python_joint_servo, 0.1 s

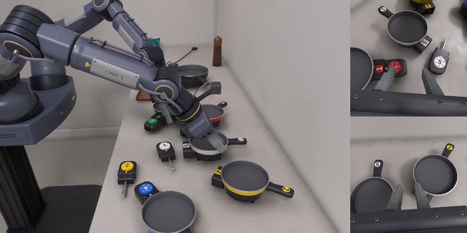R joints 29 53 20 61 -31 30 -13, 718 -400 924, 60 4 -80, 8 -100 0, 24. L joints -20 71 19 65 -38 25 -4, 611 -194 903, 36 -50 -79, -81 -58 0, 55. Torso joints 532. Camera 599 -996 1335, 1 88 -47, 100 -3 -4
right.servo_j([0.513, 0.927, 0.350, 1.058, -0.535, 0.522, -0.220])
right.gripper.move(0.024)
left.servo_j([-0.346, 1.237, 0.327, 1.138, -0.672, 0.433, -0.064])
left.gripper.move(0.055)
torso.move(0.532)

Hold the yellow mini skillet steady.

right.servo_j([0.576, 1.011, 0.421, 0.878, -0.546, 0.564, -0.275])
left.servo_j([-0.335, 1.319, 0.474, 1.039, -0.699, 0.556, -0.223])
left.gripper.move(0.064)
